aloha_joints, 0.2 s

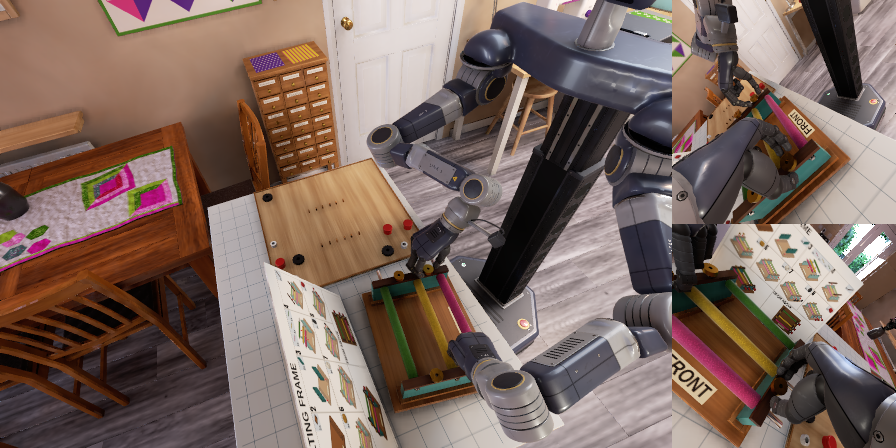R joints 2 70 -85 97 33 -102 94, 442 57 981, 0 0 -100, 99 -13 0, 32, tips 15 23 124, 24 70 125, 6 70 125, -10 40 65, -22 40 59. L joints 41 73 -66 48 97 -109 -108, 518 290 981, 0 0 -100, 47 88 0, 32, tips 15 -23 124, 24 -70 125, 6 -70 125, -10 -40 65, -21 -40 59. Torso joints 628. Base. Camera 805 379 1715, -25 -60 -76, -87 49 -10
[0.715, 1.277, -1.157, 0.839, 1.685, -1.907, -1.887, 0.33, 0.015, -0.023, 0.124, 0.024, -0.070, 0.125, 0.006, -0.070, 0.125, -0.010, -0.040, 0.065, -0.021, -0.040, 0.059, 0.032, 1.222, -1.480, 1.699, 0.582, -1.787, 1.641, 0.33, 0.015, 0.023, 0.124, 0.024, 0.070, 0.125, 0.006, 0.070, 0.125, -0.010, 0.040, 0.065, -0.022, 0.040, 0.059, 0.628, 0.000, 0.000, 0.000]

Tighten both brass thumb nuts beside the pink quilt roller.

[0.731, 1.272, -1.158, 0.856, 1.694, -1.886, -1.847, 0.34, 0.016, -0.022, 0.124, 0.024, -0.070, 0.125, 0.006, -0.071, 0.125, -0.010, -0.040, 0.066, -0.021, -0.039, 0.059, 0.052, 1.229, -1.490, 1.714, 0.590, -1.754, 1.605, 0.34, 0.015, 0.023, 0.124, 0.024, 0.069, 0.125, 0.006, 0.070, 0.125, -0.010, 0.040, 0.066, -0.022, 0.040, 0.059, 0.628, 0.000, 0.000, 0.000]
